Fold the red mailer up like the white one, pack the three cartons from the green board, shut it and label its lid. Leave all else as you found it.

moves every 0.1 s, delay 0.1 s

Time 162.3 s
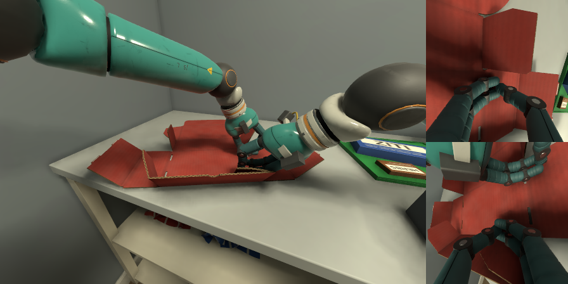C528 R519551317447573543582557506000t500499643i512505645m488503646e617489263 L534556346549585519586450506000t500507643i512496646m488499644e454487285 E500528

Rt500497501m500500499
R501500501m500500499
R507497506e503491500
R514494512e505485499
R518493513e508484497
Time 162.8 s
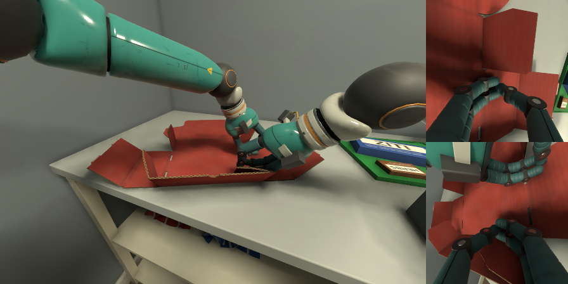C528 R521550319447573543582557506000t500497644i512506646m488504646e618485263 L534556346549585519586450506000t500507643i512496646m488499644e454487285 E500528

R520494509e510485494
R522495504t500499500e512485491
R522494501e512485489
R523496497e513487487
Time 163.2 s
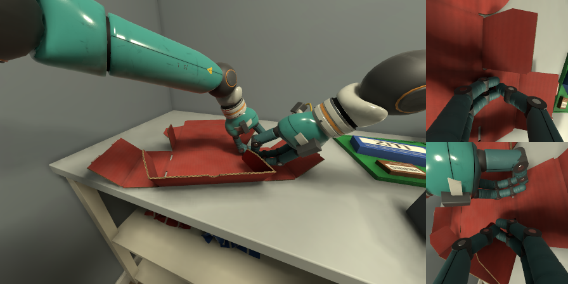C528 R529547322447573543582557506000t500497644i512506646m488504646e623479260 L534556346549585519586450506000t500507643i512496646m488499644e454487285 E500528

R523498495e513488486
R522499495e512488486
R521498496i500499500e510488487
R513498497
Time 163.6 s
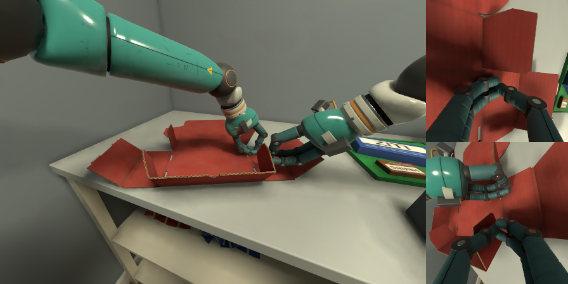C528 R539546320446573543582557506000t500496644i512506646m488504646e628474254 L534556346549585519586450506000t500507643i512496646m488499644e454487285 E500528

R504500499
hold
hold
hold
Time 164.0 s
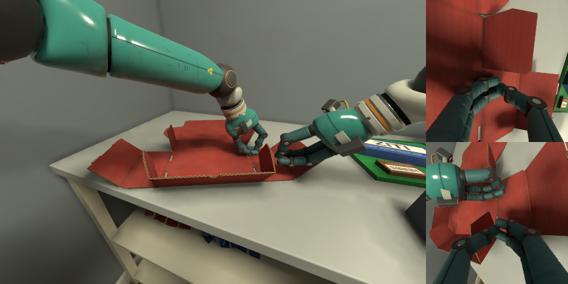C528 R541546319446573543582557506000t500496644i512505646m488504646e628473253 L534556346549585519586450506000t500507643i512496646m488499644e454488285 E500528

hold
R500494500 L501497500
R500488500 L501491500
R500485500 L500486500
R500487500 L499486500t500488495i500509496m500508496
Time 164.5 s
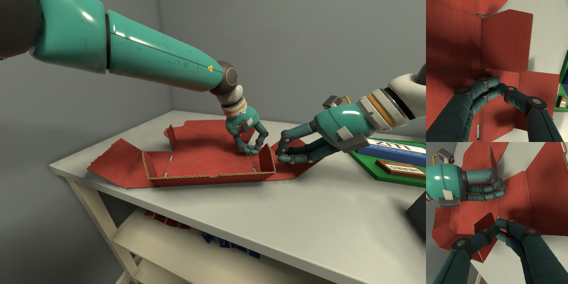C528 R541542319446573543582557506000t500496644i512505646m488504646e629471253 L534554346548585519586450506000t500507643i512496646m488494647e452485286 E500528

R500492500 L500492500t500477487i500518490m500519489
Rm500500501 Lt500472481i500522486m500524485
Lt500480487i500517490m500517490
L500500500t500489493i500510494m500511495
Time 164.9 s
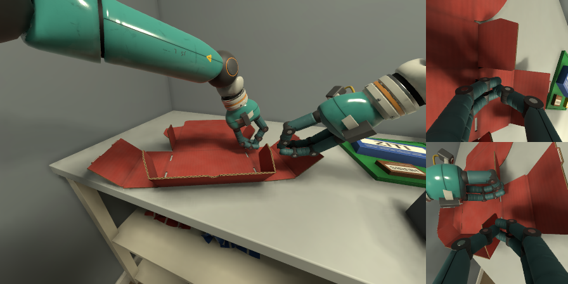C528 R541539319447573543582557506000t500496644i512505646m488504646e629470252 L534551346548585519586450506000t500499639i512500644m488500643e452484286 E500528

R500499501m500500499 L497498499t500493496i500507497m500507497
R501495506499499499500 L483489495500500502500t500501499i500500499m500500499
R502490513497498498500 L469479492500499505500t500516503i500488502m500486502
R502486518496497498500 L462473491500498506500t500526504i500479503m500477503
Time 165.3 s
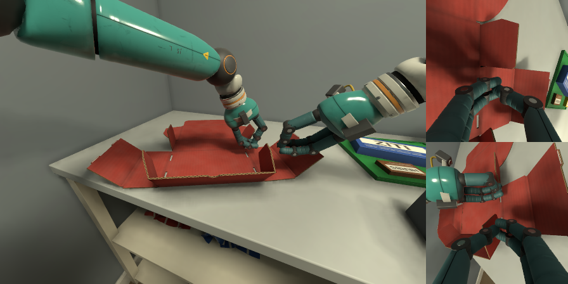C528 R541538321447574542582556506000t500496644i512505646m488504646e628467254 L530547344547586519587452506000t500501640i512499644m488498644e444479287 E500528

R502485522495497498500 L460474491500499506500t500525504i500479503m500478503
R504486532494497498500 L458478495499500508500t500515503i500486502m500486502
R503488539494496498500 L457482500497500509500t500505501
R501494534496497499500 L457486506496500510500t500500501m500499500
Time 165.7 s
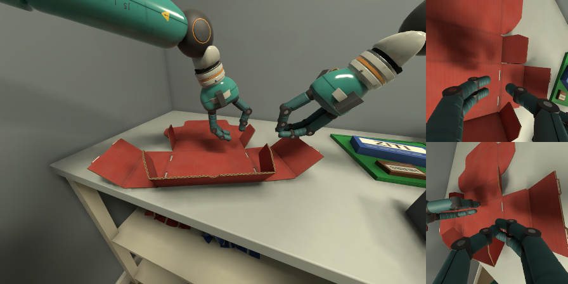C528 R543531333447578533584554506000t500496644i512505646m488504646e622466261 L512537342537591520592461507031t500525644i512479647m488477647e430468287 E500528

R501498526498498500500 L455489510496501511500m500501500
R502500522498499500500 L455490511496501512500t500498501
R502501524498499499500 L455490511496501512500i500500499
R501504533497499499500 L455493512496501512500m500501499
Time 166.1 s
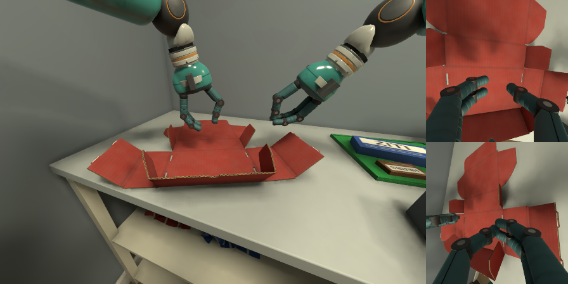C528 R543530344446580528584554506000t500496644i512505646m488504646e615470268 L492532345521597514597477508030t500524645i512478647m488477647e425463286 E500528

R501507540497498499500 L455497514495501512500t500499500i500501500
R500509540497498500500 L455501516495500512500m500501500
R501510536498499500500 L459503515495500511500
R501507521499500499500 L475502509497500507500t500499500m500501500
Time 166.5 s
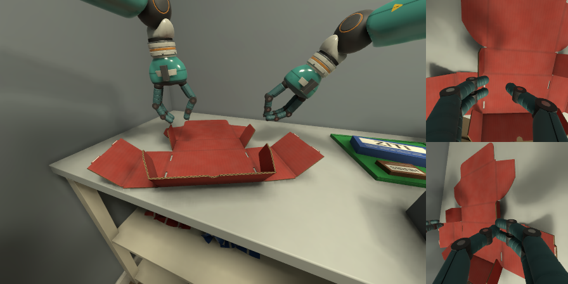C528 R543533360445581522583555507000t500496644i512505646m488504646e599476279 L472531351504600507600495508028t500523645i512478647m488478647e427463286 E500528

L492501503499500503500
R502500501
hold
hold
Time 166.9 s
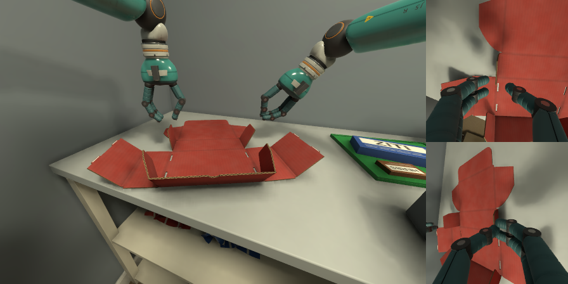C528 R543534364446581522584554507000t500496644i512505646m488504646e597477280 L467531353500600505600500508027t500523645i512479647m488478647e429463287 E500528

hold
hold
L499510500500501500500
L499520501
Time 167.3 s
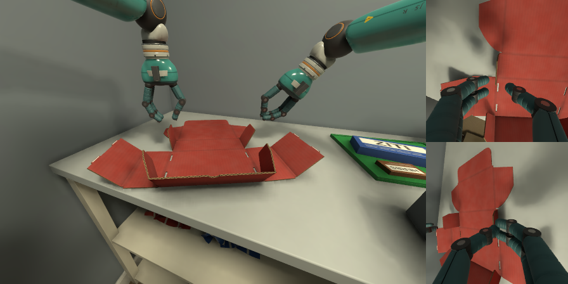C528 R543534364446581522584554507000t500496644i512505646m488504646e597477280 L468532353500600505600500508027t500523645i512479647m488478647e429464287 E500528

L499523502500501500500
L500518502
L500516501
L500515500
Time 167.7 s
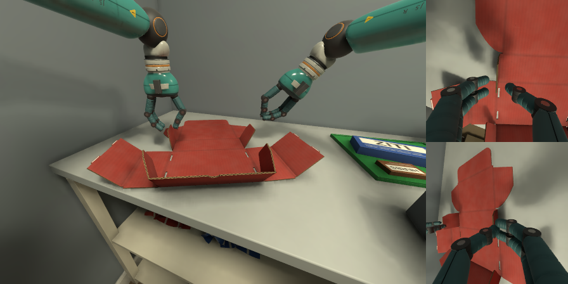C528 R543534364446581522584554507000t500496644i512505646m488504646e597477280 L467541353500600505600500507027t500523645i512479647m488478647e430469287 E500528

L500510500
hold
hold
hold
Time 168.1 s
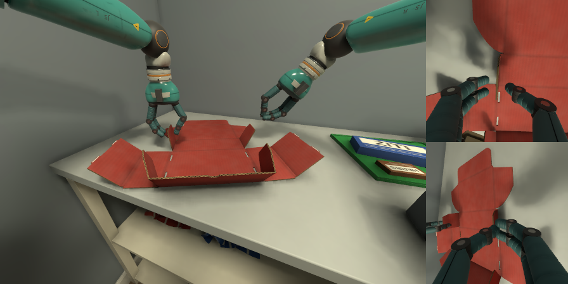C528 R543534364446581522584554507000t500496644i512505646m488504646e597477280 L467544353500600505600500507027t500523645i512479647m488478647e430470287 E500528

R499504499500500501500 Lt500495500i500506499m500505500
R499508499
R499509499500500501500 Li500506499m500505500
R499508499m500499500 Lt500495500i500505500m500505500
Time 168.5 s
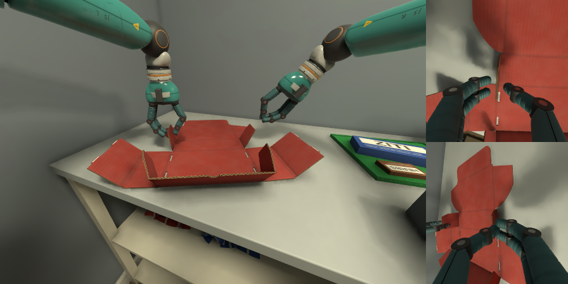C528 R543537363445581522583555506000t500496644i512505646m488504646e597478280 L467544353500600505600499507018t500518645i512484646m488483647e430470287 E500528

R498508499500500501500 Lt500495500i500504500m500505500
R498508499 Li500504500m500505500
R498509500500501501500 Lt500495500i500505500m500505500
R498509500 Lt500495500i500505500m500505500
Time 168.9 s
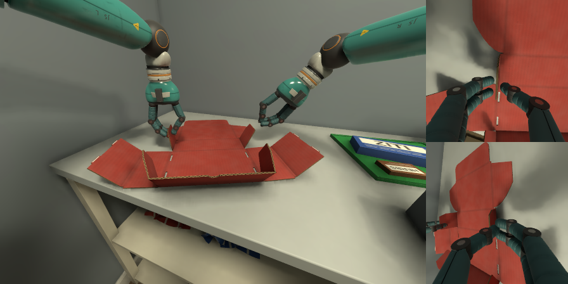C528 R542540363444580522583556506000t500496644i512505646m488504646e597480279 L467544353500600505600499507009t500514645i512488646m488487647e430470287 E500528

R498508499499500501500 Li500505500m500505500
R499507499500500501500 Lt500495500i500505500m500505500
R500505499 Lt500495500i500505500m500505500
Lt500494497i500505498m500505498
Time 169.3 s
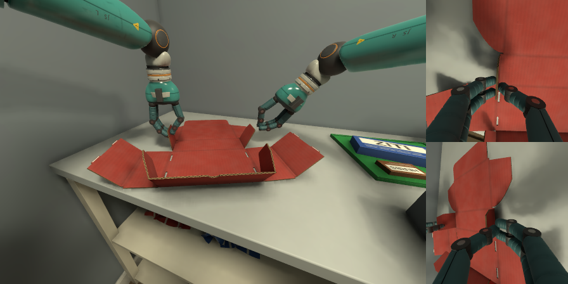C528 R541543363443579522582557506000t500496644i512505646m488504646e596482279 L467544353500600505600499507000t500509646i512492647m488492647e430470287 E500528

Lt500482489i500514492m500514492
Lt500472480i500523486m500523486
R499500500 Lt500470479i500524486m500524486
R492502500500500501500 Li500524486m500524486
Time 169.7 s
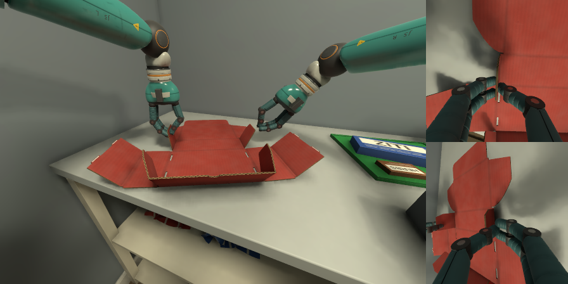C528 R541543362443579522582557506000t500496644i512505646m488504646e597483279 L467544353500600505600500507000t500507644i512493646m488494646e430470287 E500528

R485504499499500502500
R482501499 Lt500471481
R482495499
R482493499
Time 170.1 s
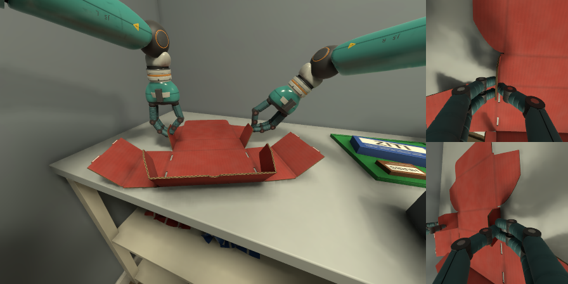C528 R534543362442579522581558505000t500496644i512505646m488504646e594483280 L467544353500600505600500507000t500507644i512493646m488494646e430470287 E500528

R481495499e495493504
R478498498501500499500 Le500496501
R477501498
R477504498
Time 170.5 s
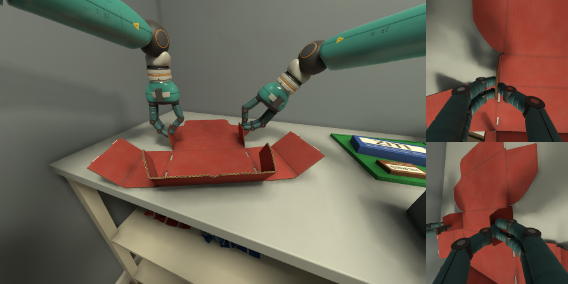C528 R525542361443579523582557506000t500496644i512505646m488504646e591480282 L467544353500600505600500507000t500507644i512493646m488494646e430469287 E500528

R479511498
R481514499
R484516499
R487519499
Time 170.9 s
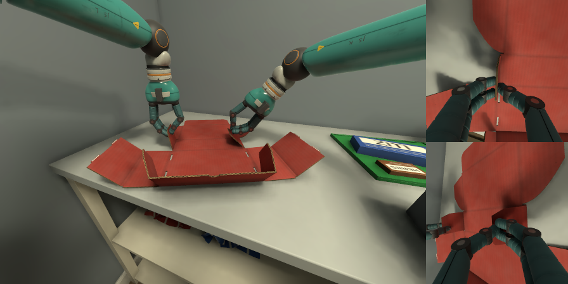C528 R517547361443579522582557506000t500496644i512505646m488504646e585484284 L467544353500600505600500507000t500507644i512493646m488494646e431469287 E500528

R491519499
R494517500
R497513500
R499507500
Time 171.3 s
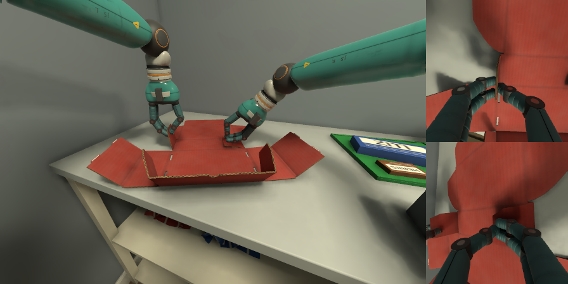C528 R514554361443579522582557506000t500496644i512505646m488503645e582488284 L467544353500600505600500507000t500507644i512493646m488494646e431469287 E500528

R500502500m500501501
R502494500m500502501
R506485500
R513475501
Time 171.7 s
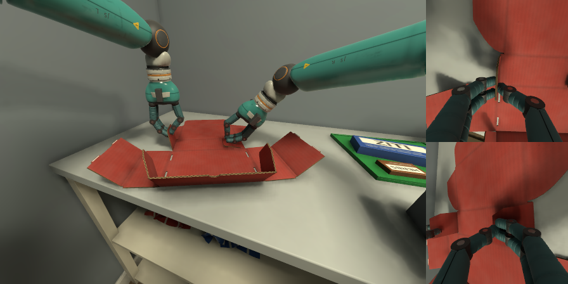C528 R514553360443579522582557506000t500496644i512505646m488503646e582487284 L467544353500600505600500507000t500507644i512493646m488494646e431469287 E500528

R518470501500500499500
R520469501499499497500
R518471499498499494500
R515474498497499490500
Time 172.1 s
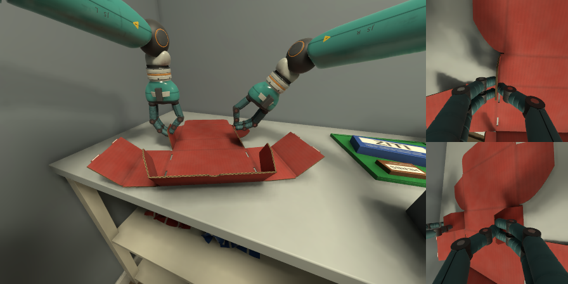C528 R522540361446581521584555506000t500496644i512505646m488504646e588480283 L467544353500600505600500507000t500507644i512493646m488494646e430469287 E500528

R513477497497498486500
R508486497498498490500
R503495499
hold
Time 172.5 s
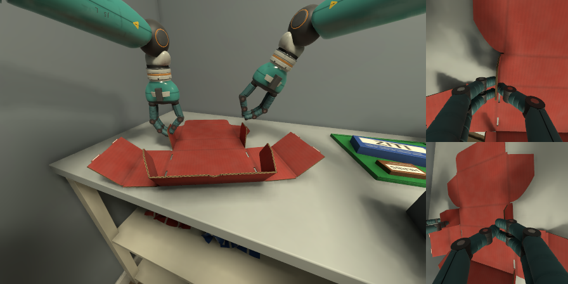C528 R527533360458589518591542506000t500496644i512505646m488504646e588470284 L467544353500600505600499507000t500507644i512493646m488494646e431469287 E500528

hold
hold
hold
R500500499499500495500t500498500i500502500m500501500
